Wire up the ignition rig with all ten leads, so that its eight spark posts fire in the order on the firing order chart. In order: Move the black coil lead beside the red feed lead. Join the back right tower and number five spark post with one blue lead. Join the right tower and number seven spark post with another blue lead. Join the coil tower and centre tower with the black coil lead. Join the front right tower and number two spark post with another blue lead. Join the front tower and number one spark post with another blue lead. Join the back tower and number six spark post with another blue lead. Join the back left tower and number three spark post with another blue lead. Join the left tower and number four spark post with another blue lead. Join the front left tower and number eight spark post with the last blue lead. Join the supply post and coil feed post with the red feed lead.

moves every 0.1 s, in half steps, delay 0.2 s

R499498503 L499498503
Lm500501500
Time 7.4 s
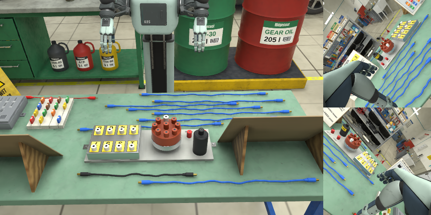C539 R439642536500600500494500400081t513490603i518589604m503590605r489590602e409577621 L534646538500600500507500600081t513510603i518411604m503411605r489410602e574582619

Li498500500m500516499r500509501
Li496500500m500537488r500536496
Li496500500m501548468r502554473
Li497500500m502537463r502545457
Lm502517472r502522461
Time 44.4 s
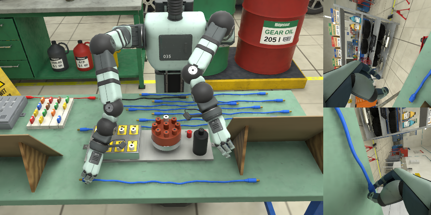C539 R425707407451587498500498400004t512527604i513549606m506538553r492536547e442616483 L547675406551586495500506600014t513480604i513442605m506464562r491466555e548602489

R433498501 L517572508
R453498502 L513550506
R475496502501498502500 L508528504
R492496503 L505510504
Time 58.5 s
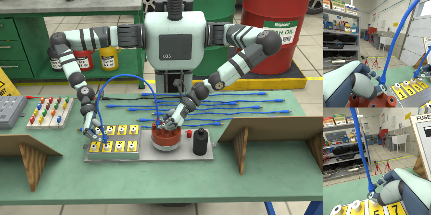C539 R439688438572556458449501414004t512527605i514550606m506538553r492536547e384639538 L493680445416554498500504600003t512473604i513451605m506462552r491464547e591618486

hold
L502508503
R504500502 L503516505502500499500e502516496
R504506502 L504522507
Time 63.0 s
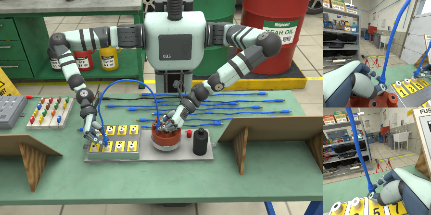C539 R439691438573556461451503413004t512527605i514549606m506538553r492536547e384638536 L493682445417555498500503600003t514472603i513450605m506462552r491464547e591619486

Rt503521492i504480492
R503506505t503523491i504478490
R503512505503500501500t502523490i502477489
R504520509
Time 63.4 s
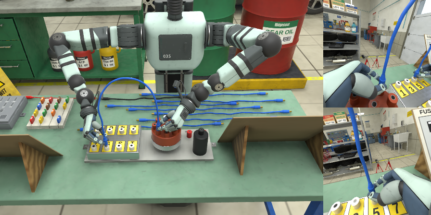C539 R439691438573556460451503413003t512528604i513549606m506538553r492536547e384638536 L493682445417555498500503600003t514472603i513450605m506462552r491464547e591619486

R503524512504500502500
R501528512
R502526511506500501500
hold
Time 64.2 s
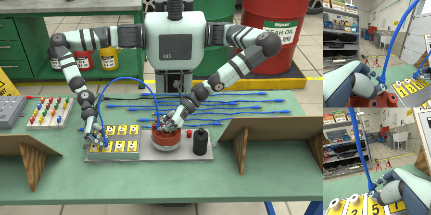C539 R439694439573556460450504413002t514529604i516550606m506538553r492536547e384639536 L493682445417555498500503600003t514472603i513450605m506462552r491464547e591620486

hold
hold
R503512508t500513496i500484494 Lt502488496i502512495
R503508508t500502499i500497499 Lt500498499i500502499
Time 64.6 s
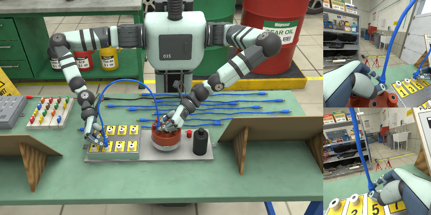C539 R439694439573556460450504413002t514529604i516550606m506538553r492536547e384639536 L493682445417555498500503600003t514472603i513450605m506462552r491464547e591620486

R503504505t500499500i500501500 Lt500501500i500499500
R502498503
R503492501t500499500i501500500 L501498502t500501500
R503492501t500499500 Lt500501500i500499500
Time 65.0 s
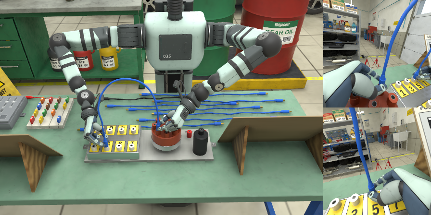C539 R439694439573557461450505413005t514528604i515553606m506538553r492536547e384638536 L493682445417555498500503600005t514473604i513448605m506462552r491464547e591619486

R501492502t500496500i500503500 L503496501t501504500i500496500
R498492504t500492500i499507499m500499504r500499503 L506496501t500505500i500494500m500500503r500501503
R490490507499500503500i497506499m500499505r500498505 L514492503t499504501m500502506r500501504
R481484511501498504500t499497500i497503499r500498506 L527486504501500497500t498503501m499501507r500500506
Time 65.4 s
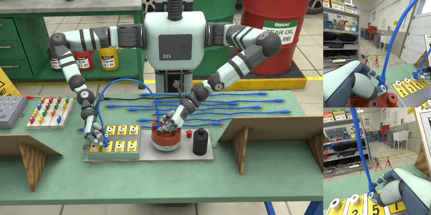C539 R439693439573557462451505413008t514525604i516554606m506538553r492536547e384638536 L493682445417555498500503600009t514475604i513446605m506462553r491464547e591619486

R472478512502496511500m499500505r500499505 L545480503501500490500r500501505
R464476512503494519500m499500505r500500504 L564478503499500484500m499500504r500501504
R463478505503492527500m500500502 L578478506501498476500r500501503
R464480500503488534500m500500502 L587480505502498467500m500500502
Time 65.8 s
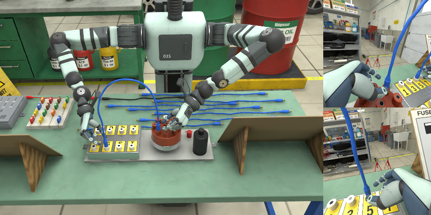C539 R435690440571560463452504413015t513520604i513558605m506537558r492534553e384639541 L499680445419558498500503600014t513479605i513442605m505463559r491465552e595616489

R470486498505488537500 L584482504502498463500
R478490496507488536500 L578488506501498461500m500500501
R488496493507488536500m500500501 L568494508501498461500
R496500493508488538500 L557498510502500463500e488462522
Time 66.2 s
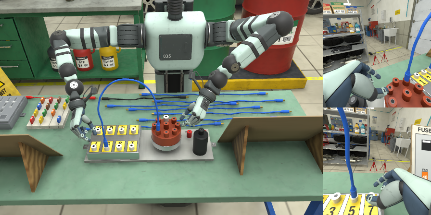C539 R426687441556578472459496409014t513521604i513559605m505537561r492534555e384637541 L518675446436577498499502600014t513479605i513442605m505463562r491466555e603601501

R500502493508488538500 L550500510502500463500e481464515
R501502490507490536500 L547500510502498463500e472464512
R500504493507490536500 L548502511501498461500
R498504494507488536500 L548502511501498461500
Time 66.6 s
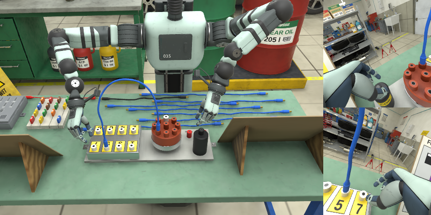C539 R424688440538591480468492406014t513521604i513559605m505537562r492534555e385632535 L530676447456590498499502600014t513479605i513442605m505464562r491466555e601595505

R500504493507488536500e521474455 L548502511502498463500
R500504493507488536500 L548502511502498463500
R501506494507490536500 L548504511502498463500
R502504492507490536500 L548504511502498463500
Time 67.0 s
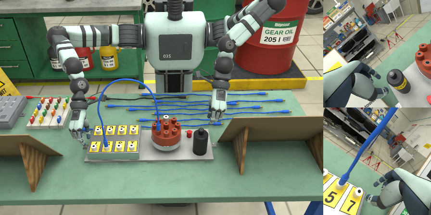C539 R422689438510599489480491402014t513521604i513559605m505537562r492534555e390625523 L542676449486599499498501600014t513479605i513442605m505464562r491466555e592586508

R502504492507488536500 L547504512502498463500
R500504493507488536500 L548504511503498462500
R501506494507488536500 L548504511502498463500
R501506494507488536500e538486453 L547504512502500463500
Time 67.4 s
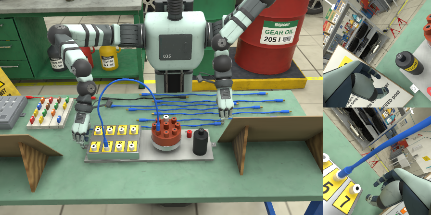C539 R421691435484599494490493401014t513521604i513559605m505537562r492534555e396619514 L553677451514599500497501600014t513479605i513442605m505464562r491466555e582582508

R501506494507490536500 L545506511503500465500
R501506494507492532500 L543506510502498467500
R502504496504492524500 L533502507501498476500
R500502500503494515500 L521500506499500484500
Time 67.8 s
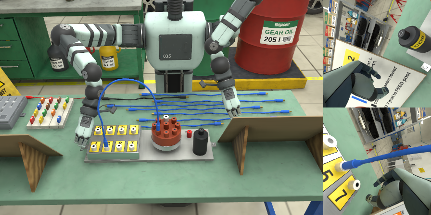C539 R420692434462592498499497400014t513521604i513559605m505537562r492534555e402617507 L563678453538593501497500600014t513479605i513442605m505464562r491466555e575580507

R501500502501498509500 L511500505499500491500
R501498502
hold
hold
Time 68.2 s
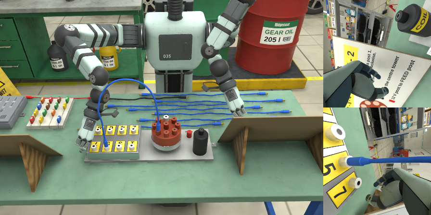C539 R420693433450587498503500400014t513521604i513559605m505537562r492534555e407615502 L568678454550587501496500600014t513479605i513442605m505464562r491466555e569581506

hold
hold
B497499500
B489498500
B477496500
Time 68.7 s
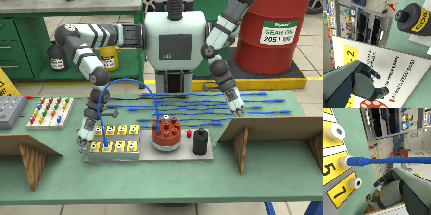C539 R420693433450587499503500400014t513521604i513559605m505537562r492534555e406615503 L568679454550587502496500600014t513479605i513442605m505464562r491466555e569581506

B465494500
B455492501
B446490501
L501498504 B441489501
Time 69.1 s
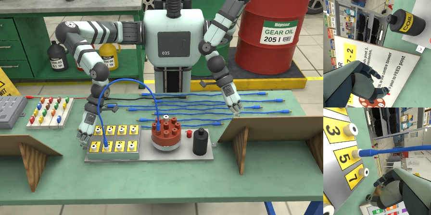C539 R418693444450587499503500400014t513521604i513559605m505537562r492534555e405615512 L566679465550587502496500600014t513479605i513442605m505464562r491466555e567580515

B438489501
B437489501
B439489500
B442490500
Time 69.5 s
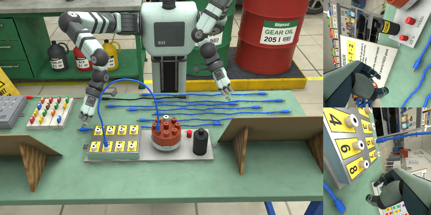C539 R414693470450587498503500400014t513521604i513559605m505537562r492534555e401615536 L562678491550587502496500600014t513479605i513442605m505464562r491466555e563581540

B449491501
B457492501
B467494501
B479496500
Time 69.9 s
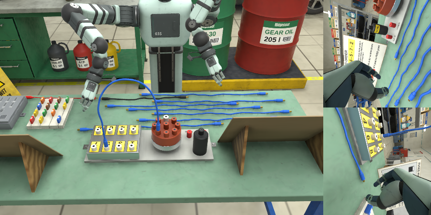C539 R410692495450587498503500400014t513521604i513559605m505537562r492534555e396615561 L558678516550587502496501600014t513479605i513442605m505464562r491466555e559581565

B491498500
hold
hold
hold
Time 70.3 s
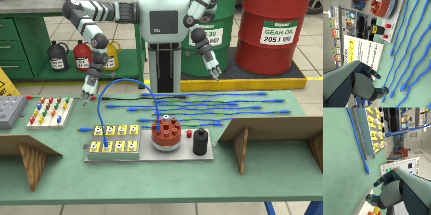C539 R408693502450587498504500400014t513521604i513559605m505537562r492534555e395616570 L556678523550587502496500600014t513479605i513442605m505464562r491466555e557581575

R500494507500500500500
hold
hold
hold
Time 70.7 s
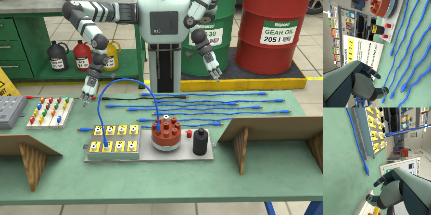C539 R408692502450587498504500400014t513521604i513559605m505537562r492534555e394615571 L556678523550587502496500600014t513479605i513442605m505464562r491466555e557581575

hold
hold
R501500494 L501506490
R501502483 L501514473
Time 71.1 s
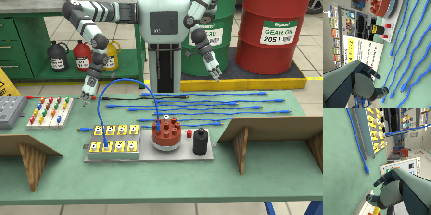C539 R408693501450587498504500400014t513521604i513559605m505537562r492534555e394615571 L556679523550587502496500600014t513479605i513442605m505464562r491466555e557581575

R501506466 L502528448
R500510452 L502538427
R501512447 L501544415
R500510445 L501546411
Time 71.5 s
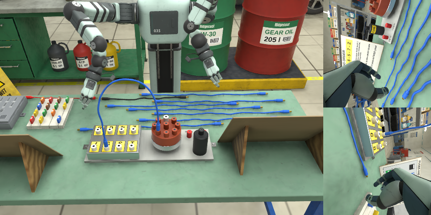C539 R408694496450587498504500400014t513521604i513559605m505537562r492534555e396616568 L556683515550587502495500600014t513479605i513442605m505464562r491466555e556584570

R500510445 L502544412500502500500
R500514450 L501544415
R501520461 L502548427
R499524474 L503548443
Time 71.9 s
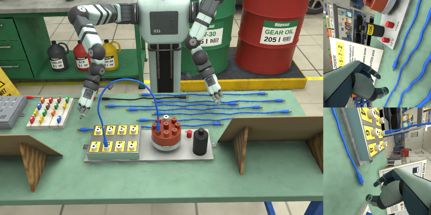C539 R407697482451587499504501400014t513521604i513559605m505537562r492534555e405620561 L556694492551586503496499600014t513479605i513442605m505464562r491466555e551600557

R501522487500502500500 L501540466
R502516499 L500528486
R502506503 L501514497
hold
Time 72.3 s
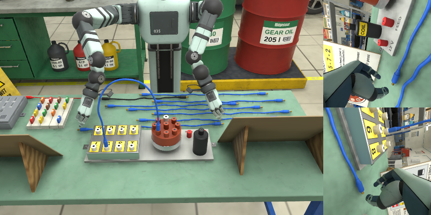C539 R407702478450587499503501400014t513521604i513558605m505537562r492534555e408623558 L556703484551586502496499600014t513479605i513442605m505464562r491466555e549609553

hold
hold
R503510501 L498510504
R504520502500498500500 L495520503
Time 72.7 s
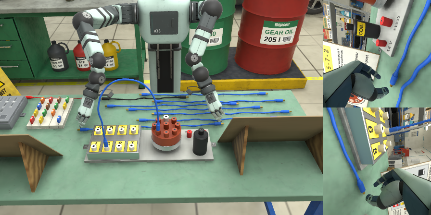C539 R407703478450587499503501400014t513521604i513558605m505537562r492534555e408623558 L556704483551586502496500600014t513479605i513442605m505464562r491466555e549611552

R506526501 L494526502501500502500
R504526499497498499500e503524493 L494526502
R503522501e501524494 L497524502
R501516502 L499518503
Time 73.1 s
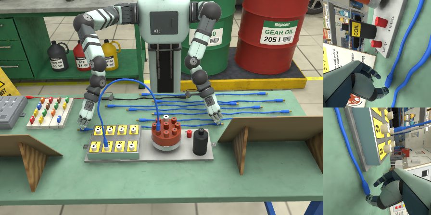C539 R408708478451587498504500400014t513521604i513559605m505537562r492534555e408627557 L555709483550587502496499600014t513479605i513442605m505464562r491466555e547615551

R502512503 L501512504
R502508503 L502510503
hold
L501502502
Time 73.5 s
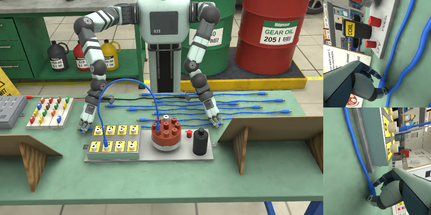C539 R408711478451587498504500400014t512521604i513558605m505537562r492534555e408629556 L554712484550587502496500600014t512479605i513442605m505464562r491466555e547617550

hold
Rt500502500i500496500 Lt500496500i499502500
Rt500504500i500495500 Lt501494500i500504500
Ri500495500 Li500504500
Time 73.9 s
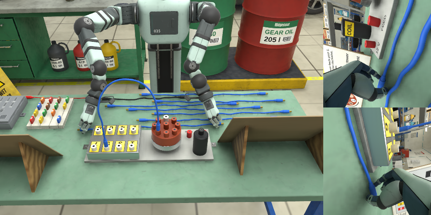C539 R408711478451587498504500400014t512521604i513558605m505537562r492534555e409629556 L554713483550587502496500600014t512479605i513442605m505464562r491466555e547618550

Rt500504500i500494500 Lt500495500i500505500
Ri501494500 Lt500495500i500505500
Rt501503501i501494500 Lt500495500i500505500
Rt500503500i501493499 Lt501494500i501506500
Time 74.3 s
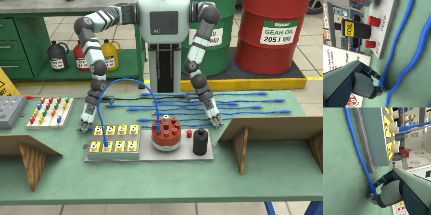C539 R408711478451587497504499400007t512526604i513553606m505537562r492534555e409629556 L554713483550587502496500600006t512473605i513446606m505464562r491466555e547618550

Rt500502500i500497499 Lt501500500i501505500
Rt501508498i502490497 Lt501491497i501510497m500500499
Rt502516494i503482493m500500497r500500497 Lt502483493i503517493m500500497r500500497
Rt503522490i505476489 Lt503476489i505523489
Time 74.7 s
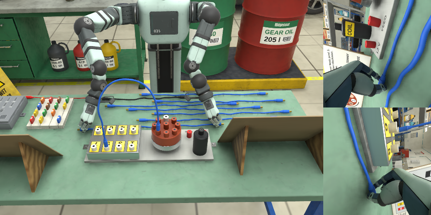C539 R408711478451587498504499400005t512526605i513550606m505537562r492534555e409629556 L554712483550587502496500600003t512472605i513448606m505463562r491466555e547618550

Rt503522491 Li504522490m500500497
Rt503522491m500500497r500500498 Li504523490m500500497r500500498
Rr500500498 Lr500500498
Rm500500497r500500498 Lt502478491m500500497r500500498
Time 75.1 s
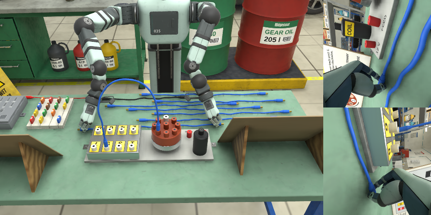C539 R408711478451587498504500400003t513528604i513549606m505537559r492534552e409629556 L554713483550587502496500600001t513470604i513448605m505463559r491466552e547618550

Rt502519493i504480492r500500498
Rt502521492i504478490m500500498r500500498 Lt503478491m500500498r500499498
Rt503522491i505477489m500500498r500500498 Lm500500498
Rm500500498r500501498
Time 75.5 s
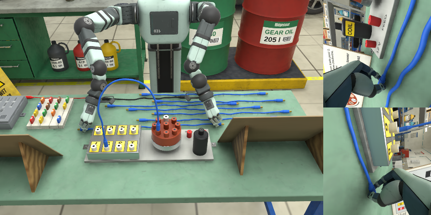C539 R408711478451587498504500400003t512528604i513549606m505537556r492534550e409629556 L555712483550586502496500600001t511469604i515448606m505463556r491466550e547618550

R501498502m500500498 L499500503m500500498r500499498
R502488503499500496500 L499492503499500506500
R502476503498500489500 L499478503497500509500
R504458502493500483500t502516495i503484494m500501499r500501499 L499460503494500516500t505481493i501520492m500499499r500499499
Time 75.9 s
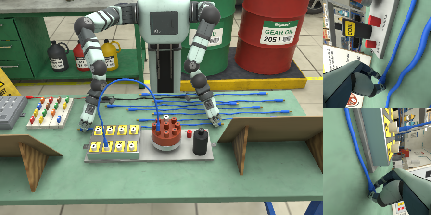C539 R408711478451587498504500400003t513528604i513549606m506537554r492535548e409629556 L554712483550587502496500600001t511469604i515448606m505463554r491465548e547618550

R502452503492500477500t501510497i502489496 L498452504491498523500t505488496i500513495
R501460504491502472500 L494460506490498528500t505490497i500511496e556470516
R499474503489502469500 L489474502491498533500
R500486500487504466500 L486486500489498534500t502489496
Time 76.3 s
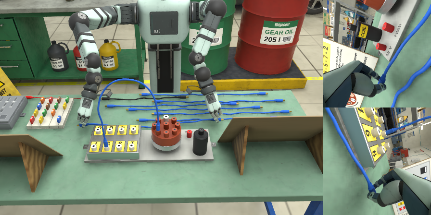C539 R409703478466594493503493400004t512527604i514549606m506538553r492536547e400625562 L553704484535594497495505600002t514470605i513448605m505462552r491463547e556609553

R497490499486504464500 L478492500487496535500t500488496
R496492501488506464500 L472494502487494535500
R496494501488506464500 L468494502486494533500
R496496501487508466500 L465496502486494533500
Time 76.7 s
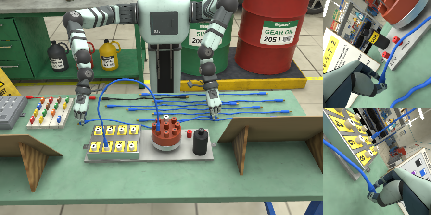C539 R409701477488598485498484401004t512527604i513549606m506538553r492536547e393626568 L549702483513599491491511599003t515470605i513448605m505462552r491463547e565607555

R496496501485510467500 L461496499486492533500
R497494499485512467500 L457496500486490533500
R497494499485512467500 L452496500487490530500
R497490499486514468500 L451492502487488530500
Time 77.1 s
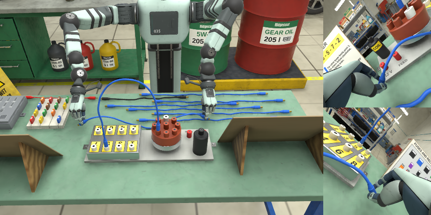C539 R408700477511596474486476404004t512527604i513549606m506538553r492536547e387631574 L539701483489597480481517597003t514470605i513448605m505462552r491463547e571609556

R496486501486516468500 L447486499486486529500t499489496
R493480500485518469500t503512497i502490497 L445480500484484527500
R493474500484520472500 L442476503486482526500
R498470501487522473500 L443470504486482526500
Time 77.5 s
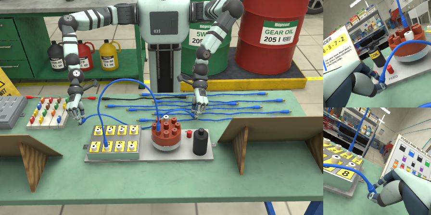C539 R407698476530588462470471409004t512527604i513549606m506538553r492536547e383635579 L527699482471590469468522592003t514470605i513448605m505462552r491463547e572612555

R503464501487522473500e491514511 L445466503486480526500
R512460504487522473500t502510497i500488496 L452462503488480525500e475514488
R520460501490524473500 L456458503488478525500
R527464490491524472500 L456454495491478525500
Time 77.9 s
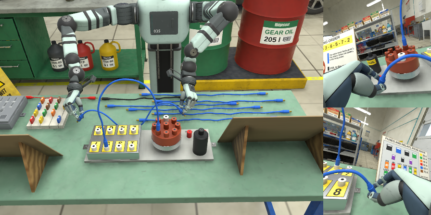C539 R408690475540574446447470421004t513528604i514550606m506538553r492536547e380638584 L513691482459578454449522583003t511470604i513448605m505462552r491463547e565614552

R531474475494524473500 L451454484492476524500
R534488451497524473500 L445450467493474526500
R536498431498524472500 L439448454493474526500t504488496i502512496
R538502420498524472500t502512496i502488496 L440452446495474525500t505489497i502511497
